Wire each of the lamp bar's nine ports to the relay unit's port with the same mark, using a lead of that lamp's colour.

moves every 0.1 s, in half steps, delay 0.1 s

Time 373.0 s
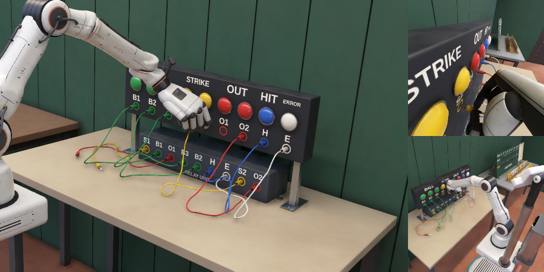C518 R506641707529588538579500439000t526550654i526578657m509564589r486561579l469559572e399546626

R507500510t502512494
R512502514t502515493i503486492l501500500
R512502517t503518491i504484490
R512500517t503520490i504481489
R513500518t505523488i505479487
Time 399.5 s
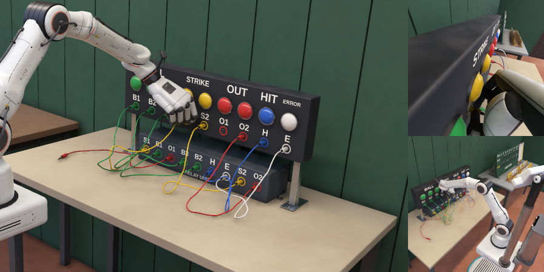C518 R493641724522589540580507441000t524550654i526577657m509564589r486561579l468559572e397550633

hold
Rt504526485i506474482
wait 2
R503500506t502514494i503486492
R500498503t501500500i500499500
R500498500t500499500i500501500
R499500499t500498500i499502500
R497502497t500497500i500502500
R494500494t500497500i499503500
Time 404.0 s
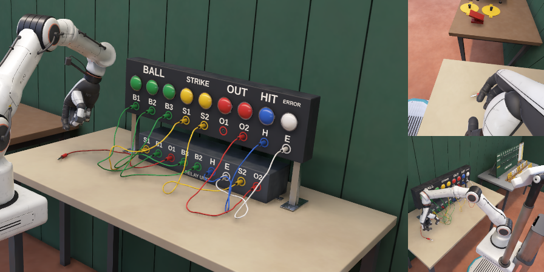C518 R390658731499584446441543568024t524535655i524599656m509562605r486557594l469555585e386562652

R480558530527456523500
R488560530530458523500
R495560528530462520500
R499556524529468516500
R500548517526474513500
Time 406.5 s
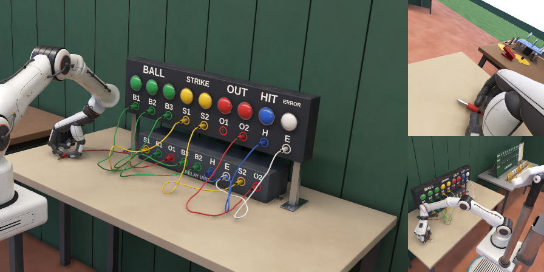C518 R382691748495598483404500528006t525545654i526583656m509561605r486557594l469555585e391585665

R500510497i501496501
R500512497t500504501i500496501
Rt500502500i500497499r500500499l501500499
Rt501510495i501491494m500500496r500501496l501501497
Rt502517492i503484490m500500495r500500496l501501496
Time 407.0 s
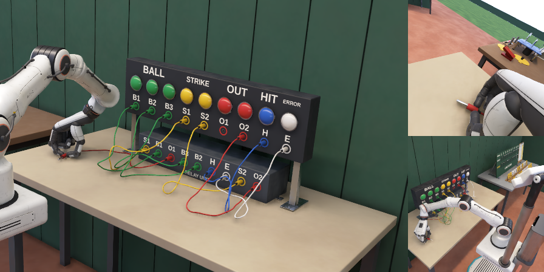C518 R381691748495598483404500528000t524549654i526579657m509561605r486557594l469555584e391585665

R500510494500500500500t503519492i504483490m500500495r500500496l501501496
Ri504482491m500500495r500500496l501501496
R500504494m500500496r500500496
R498488496t503518492m500500496r500501496l500501497
R498470493m500500496r500501496l500501497
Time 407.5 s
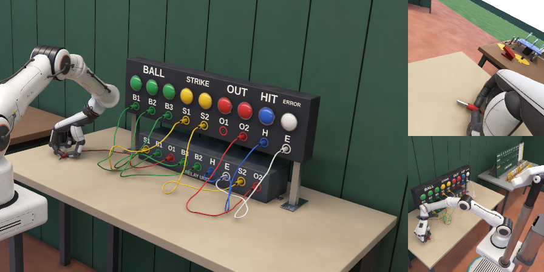C518 R382691747495598483404500528000t524550653i526578655m509562596r486557586l470557578e391585664

R495458476t502517492i503484491m500500496r500501496l500501497
R492460454t502513494i503488493m500500496r500501496l500501497
R484474424t502509497i501492496m500501496r499501496l500501497
R478488402t503510496i498491495r499501497
R483494387t503513494i500489493m500502498r499502498l500501499
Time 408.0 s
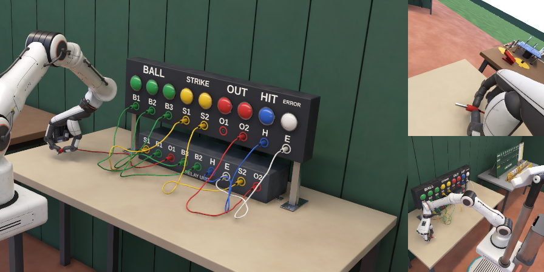C518 R379683738495599484404500528000t524550654i529578656m510562590r486559581l469559573e389571657

R496494383t503515493i502487492
R524496385t503517492i503485491r500502500
R557498391t503519490i503483490
R575498398i501483489
R578500398t504521490i500481489
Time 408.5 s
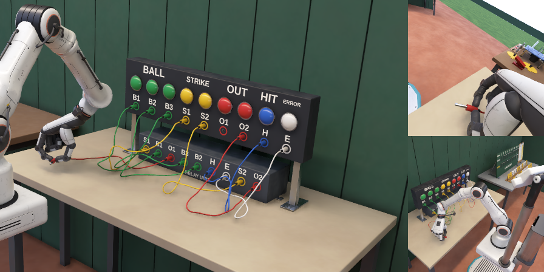C518 R383682708495599485404500528000t524551654i530577656m509564588r486561579l469560572e389553641

R581500403t505521490
R591500410
R597498418
R604498425
R609496429
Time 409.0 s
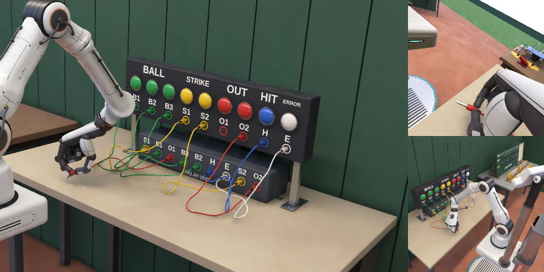C518 R406681682495599485404499528000t524551654i526577656m509564588r486561579l469560572e399548629

R607496431
R596490437488504492500
R581478450480512484500
R563464469471524475500
R553458482468534470500
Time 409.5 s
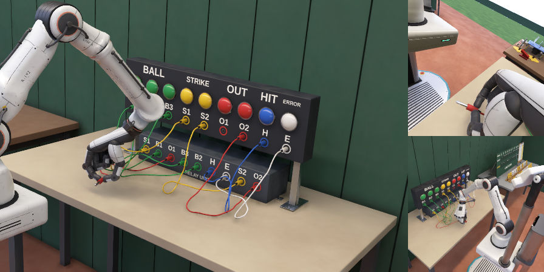C518 R435677664500597476407508535000t524551654i526577656m509564588r486561579l469560572e407547620

R546456492468540467500
R544458495471542467500
R542460499477544469500
R541464500479546469500
R528476499488534478500
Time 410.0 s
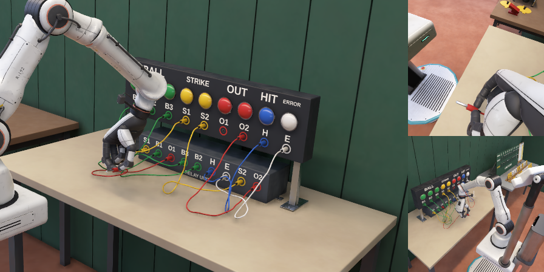C518 R446666660510587451430541559000t524551654i526577656m509564588r486561579l469560572e402543617

hold
R503498500
Ri504482489
Rt504517492i503485492r500501499l500500499
Rt504512495i502489495m500501498r499502498
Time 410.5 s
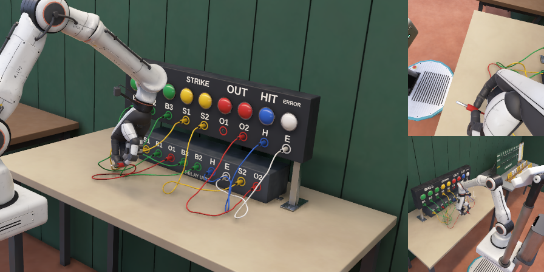C518 R450663660510583445444550566000t524551654i526577656m509564588r486561579l469560572e400542616

R506496500498506496500t503510496i501492496m500501499r499501498
R520484500493526485500i502491496r499500500
R534472502489544476500m500499501l501500501
R538470503491548472500t503512495i502490495r500500501
R538470503492550470500t503514494i502487493
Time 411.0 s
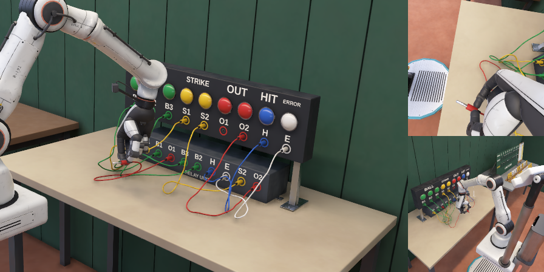C518 R454659660508579440462558572000t525550654i527578657m509565588r485562578l468560571e399541615

R540470505495550470500t503516492i502485491m500500501
R540472505498550470500t503518491i503483490
R540476505501552470500t503520490i504482489
R540478505503552470500t504521489i504481488
R540480505505550472500i502480487
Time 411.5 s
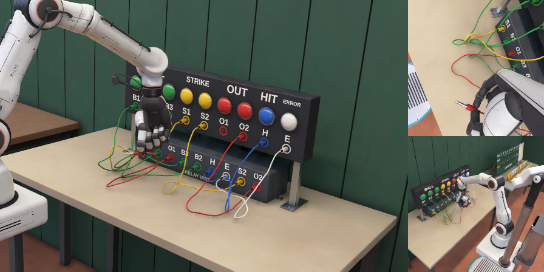C518 R465651661495576436522564574000t525551654i527578657m509564589r485562579l468560572e396539613

R540482507506550473500i504481488
R541482509509550473500
R541484509511550474500
R541486509513552474500
R543488510515552473500
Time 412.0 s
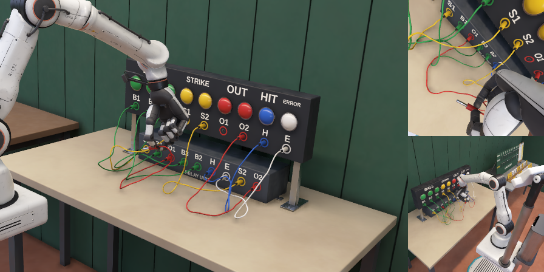C518 R475647664485583446564550558000t525551654i526577657m510564589r485562579l468560572e395539612

R541490509516550474500
R540492510518548476500
R541492512521548475500
R543494513523548475500
R543494513525548477500
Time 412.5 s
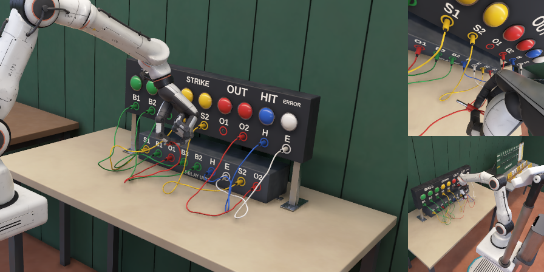C518 R486644668484594469594524525000t525551654i526577657m510564589r485562579l468560572e395538611

R541496512526548478500
R540496513529546478500
R540498516532546478500
R540498519533546479500
R539500520535544481500
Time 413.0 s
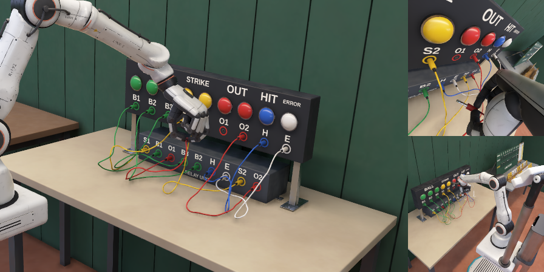C518 R499643674496600501599504483000t525551654i526577657m510564589r485562579l468560572e396539611

R537502519536542482500
R534504519539540485500
R532506522541540486500
R530508526536536488500
R532512536524522492500
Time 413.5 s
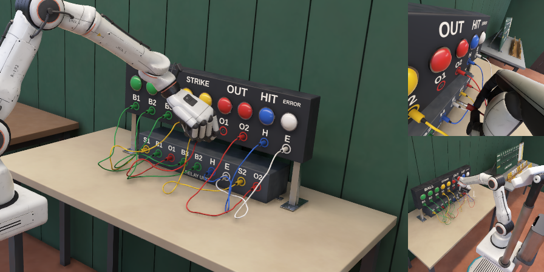C518 R511643683519591536583504444000t525551654i526577657m510564589r485562579l468560572e399541614

R534516540513512495500
R528516535
R519512526
R509506514t503520490
Rt503516492i503485491m500500499r500500499
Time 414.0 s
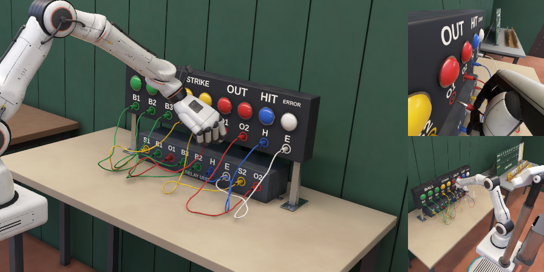C518 R519647692525588541578507438000t525551654i526577657m510564589r485562579l468560572e404546620

Rt502512495i502489494m500501498r500501498l500500499
Rt502509496i502491495
R500498497m499500500r500500499l501500500
R503494494499498501500m500499501r500499501
R503492494496498504500
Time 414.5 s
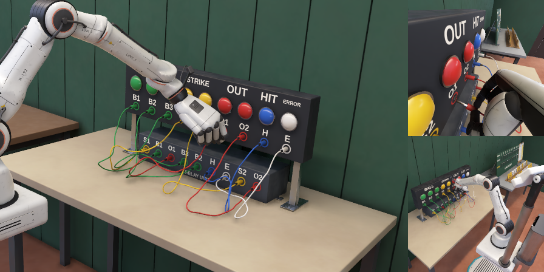C518 R519647692525588541578507438000t525551654i526578657m509565587r486562578l468560571e405546620

R504494498
R504500504
R507500507
R504500507
R503500506
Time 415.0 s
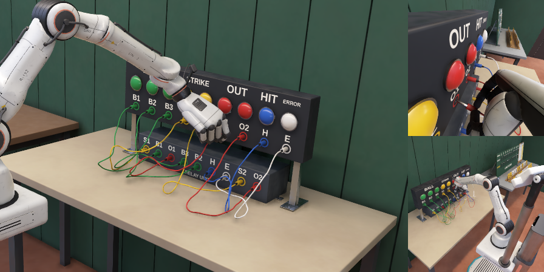C518 R520646693523589540579507439000t525551654i526578657m509564588r486561579l468560572e406547621

R503498506
R501494501
R500492497
R501490499
R500490500
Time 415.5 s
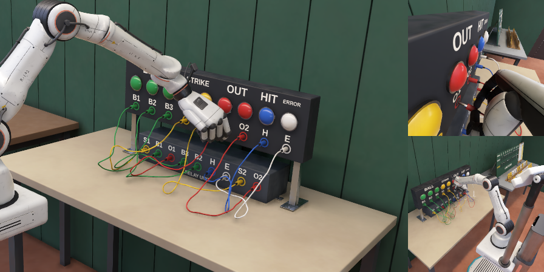C518 R521645693523589540579507439000t525551654i526578657m509564588r486561579l468560572e406547621

R501490501
R503490503
R503490503
R504490504t502511495i502489494m500500501
Rt501510495i501490494
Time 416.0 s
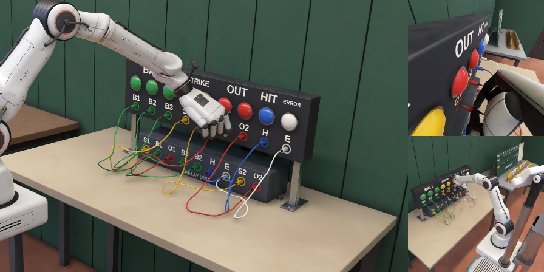C518 R522642694523589540579507439000t525550655i526578657m509564588r486561579l468560572e406547621

Rt502513494i502488493
Rt502515493i503486492
Rt502517492i503484491
Rt503520490i504482489
R500498503t503525486i503476484l501499501
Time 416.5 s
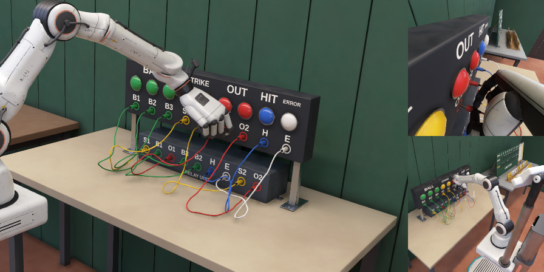C518 R522642694523589540578507438000t525551655i529578657m509564589r486561579l468560572e406548621

R503498508t504526485i503475483
R509500511t506524487i505477485m500500499
R513500518t505523488i504478486l500501500
R515500519t506525486i505476484
R513500518t507528484i506474482
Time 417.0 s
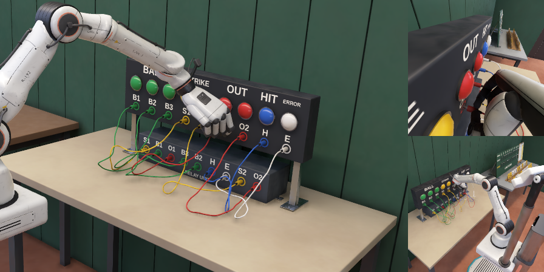C518 R524641696523589540578507438000t522551655i527578657m509564588r486561579l468560572e408549623

R515500519m500500501l501500500
R513500518
R510500515
R507500510
R504500507
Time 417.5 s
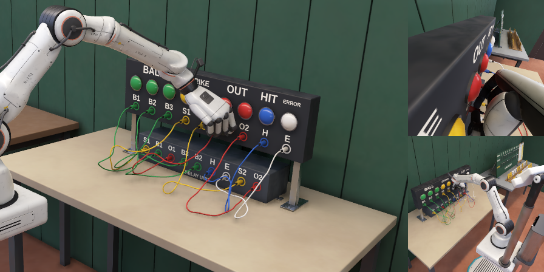C518 R526641699523589540578507438000t523551655i526578657m509564589r486561579l469560572e409551625

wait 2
R503500503t504516492i503485491
R501498501t500502499i500498499
R500498500t500499500i500501500
R499498499t500498500i500502500
R497500497t501498500i500502500
R494498494t500497500i499503500
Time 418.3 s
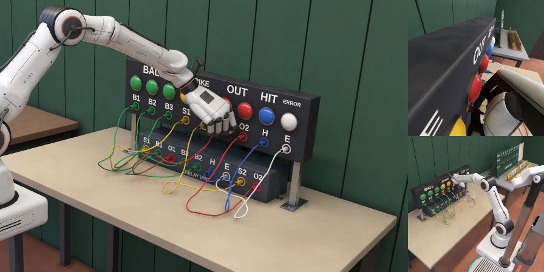C518 R526641699523589540579507439002t523549655i526580657m509564589r486561579l469560572e409551625

R490490485t501493500i499509500m500499505r500499502l500499502
R481478474t500488500i498514499m500498510r500497509l501496505
R472462460t500485502i498516499m500497511r500498506l501496506
R468452453503500503500t495484510i497516506m499500508r500496506l501498508
R475458462517506511500t497490512i498511509m499500506r500497505
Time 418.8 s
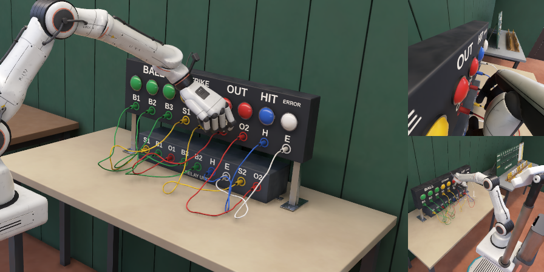C518 R520633691523588541579508439028t522531659i523600659m509561601r486558587l469555579e403544617

R485474478534510519500t498495506i498508508l501500505
R490484488544512523500t501499501m500500503r500500503
R493486490547514523500t501499500i500501502r500501502l501500502
R493484493549518521500r500501502
R493484493549518521500r500501502
